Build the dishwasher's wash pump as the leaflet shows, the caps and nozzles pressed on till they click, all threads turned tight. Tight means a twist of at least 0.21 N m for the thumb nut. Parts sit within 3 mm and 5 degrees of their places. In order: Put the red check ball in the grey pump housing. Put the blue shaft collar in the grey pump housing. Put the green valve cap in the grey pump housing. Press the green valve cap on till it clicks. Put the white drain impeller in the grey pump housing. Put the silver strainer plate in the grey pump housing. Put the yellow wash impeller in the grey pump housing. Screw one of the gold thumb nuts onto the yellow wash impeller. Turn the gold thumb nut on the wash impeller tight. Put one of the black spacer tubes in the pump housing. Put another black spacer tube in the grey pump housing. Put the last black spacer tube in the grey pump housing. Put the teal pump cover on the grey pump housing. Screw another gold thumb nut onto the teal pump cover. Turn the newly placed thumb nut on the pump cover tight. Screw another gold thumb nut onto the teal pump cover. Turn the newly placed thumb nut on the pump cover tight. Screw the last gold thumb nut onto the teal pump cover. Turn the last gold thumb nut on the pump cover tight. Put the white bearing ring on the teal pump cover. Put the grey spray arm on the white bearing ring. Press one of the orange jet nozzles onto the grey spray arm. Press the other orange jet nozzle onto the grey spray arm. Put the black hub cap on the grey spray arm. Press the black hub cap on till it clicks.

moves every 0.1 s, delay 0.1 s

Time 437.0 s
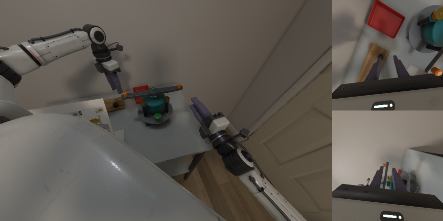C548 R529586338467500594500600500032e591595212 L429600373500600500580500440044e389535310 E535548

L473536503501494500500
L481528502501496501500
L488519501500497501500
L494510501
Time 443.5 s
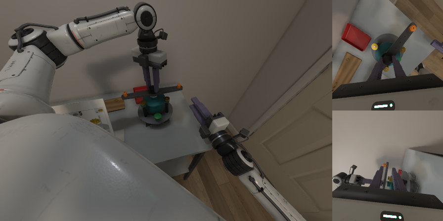C548 R529586338467500594500600500032e591595212 L483583355500600500586500449033e414529329 E535548

L500508500
L500510500
L500511500
L500511500499500501500
hold
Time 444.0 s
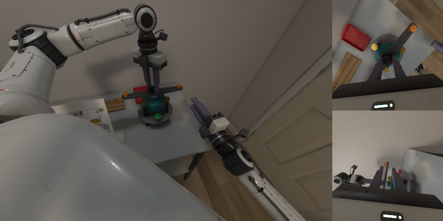C547 R529586338467500594500600500032e591595212 L484583356500600501586500449033e414529329 E535548

hold
L500508500
L500506500
L500503500
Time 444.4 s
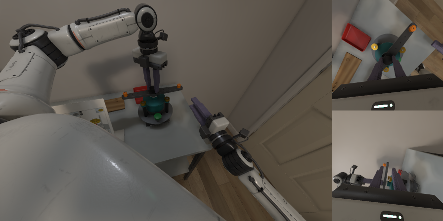C547 R529586338467500594500600500032e591595212 L484583356500600501586500449033e415529329 E535548

L500500500
hold
hold
L500500500500500500511
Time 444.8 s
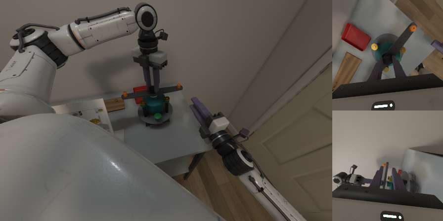C548 R529586338467500594500600500032e591595212 L483583355500600500586500449033e415529329 E535548

hold
hold
hold
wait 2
L500495500
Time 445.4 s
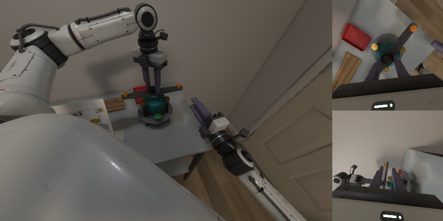C548 R529586338467500594500600500032e591595212 L483583355499600500586500449044e415529329 E535548

L500490500
L500488500
L500490500
L500494500
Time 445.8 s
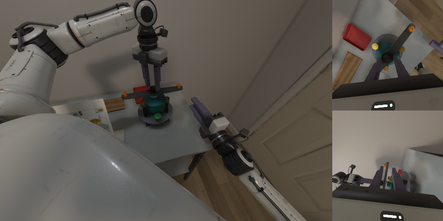C548 R529586338467500594500600500032e591595212 L483579355500600500586500449044e415528329 E535548

hold
hold
L500500500500500500460
L500500500500500500460
L500500500500500500460
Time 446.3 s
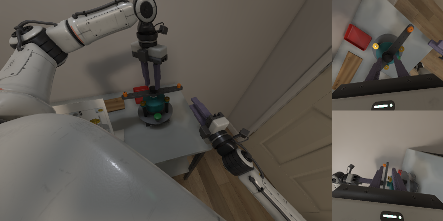C548 R529586338467500594500600500032e591595212 L483578355500600500586500449044e415528329 E535548

hold
L500500500500500500469
hold
hold
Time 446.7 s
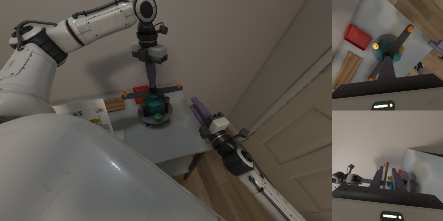C548 R529586338467500594500600500032e591595212 L483578355500600500586500449000e415528329 E535548

L500502500
L500503500
L500505500
L500505500
L500508500
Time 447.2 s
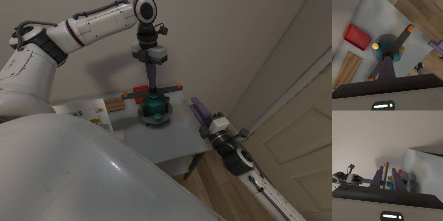C548 R529586338467500594500600500032e591595212 L484578355500600500586500449000e415528329 E535548

L500510500500500500500
L500512500
L500514500
L500517500
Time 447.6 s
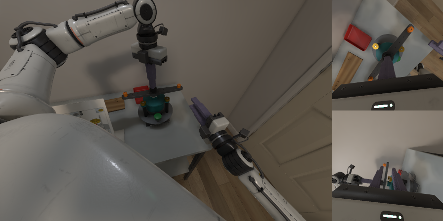C547 R529586338467500594500600500032e591595212 L484579356500600501586500450000e415528330 E535548

L500518500
hold
hold
L501518500
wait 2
L501513500
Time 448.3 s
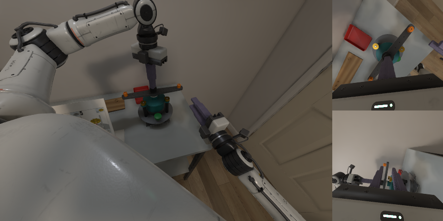C547 R529586339467499594500600501032e591596212 L484579356500600502586501450000e415529330 E535548

L501509500
L501504500
L501500500
L501498500
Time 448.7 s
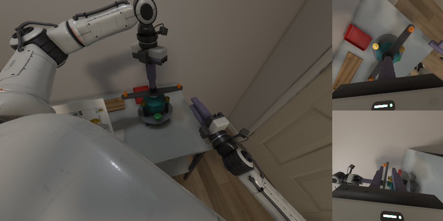C548 R529586338467500594500600500032e591595212 L483578355499600501586501450000e415528329 E535548

L501497500
L500497500
hold
hold
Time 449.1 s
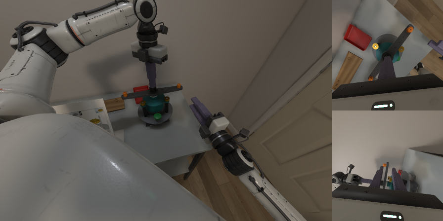C548 R529586338467500594500600500032e591595212 L484578355500600500586500449000e416528329 E535548

hold
L500500500500500500540
L500500500500500500540
L500500500500500500540
L500500500500500500540
L500501500500500500540
L500501500500500500523
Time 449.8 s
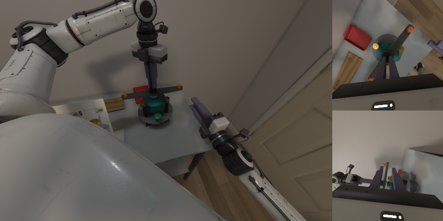C548 R529586338467500594500600500032e591595212 L484577355500600500586500449021e415528329 E535548

hold
hold
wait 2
L500495500
L500488499
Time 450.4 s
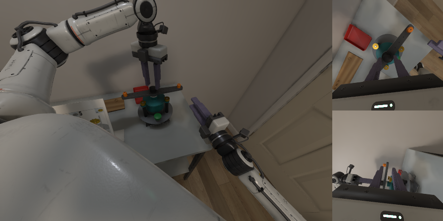C548 R529586338467500594500600500032e591595212 L484578355500600500586500449044e415528329 E535548

L501478498e503489500
L501471496
L503465488
L506464479e504478497
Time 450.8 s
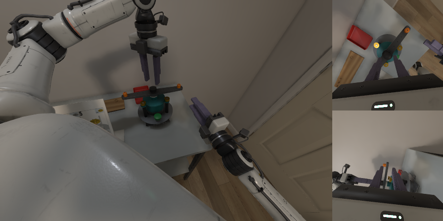C548 R529586338467500594500600500032e591595212 L484569354500600500586500449044e417525329 E535548

L509465469e504469494
L510468461e503468492
L509475462e504476494
L508482469e504480494
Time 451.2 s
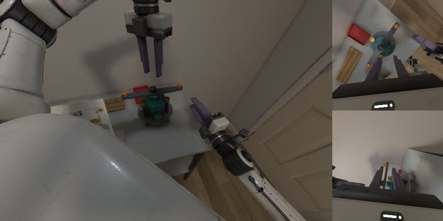C548 R529586338467500594500600500032e591595212 L487554342500600501586501449044e418513327 E535548

L506488479e503486495
L504493486e502491497
Le500497499
L500500498
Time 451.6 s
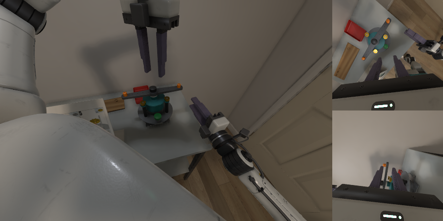C548 R529586338467500594500600500032e591595212 L490548331500600501586501450044e420506325 E535548

hold
hold
hold
hold
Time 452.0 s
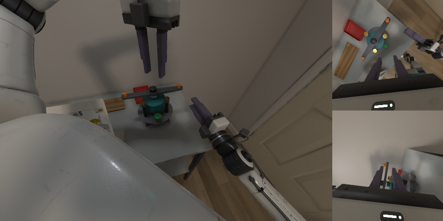C548 R529586338467500594500600500032e591595212 L490548331500600500586500449044e420506325 E535548

hold
hold
hold
hold
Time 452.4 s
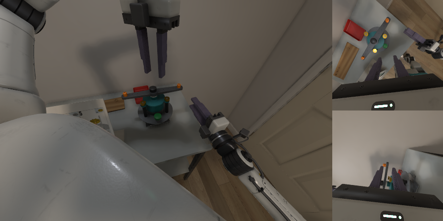C548 R529586338467500594500600500032e591595212 L490548331500600500586500449044e420506325 E535548

done
